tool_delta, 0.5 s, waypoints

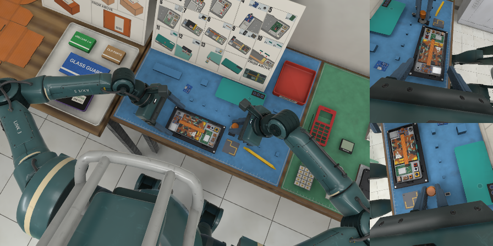R 148 923 266, -46 86 22, 40 -1 91, 20. L -42 907 288, 64 71 -29, -40 -1 -91, 86. Base. Camera 949, -1 96 29, 100 1 0

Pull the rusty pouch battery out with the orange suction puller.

R496494507477498486480 L500499500500500500500 B500500500
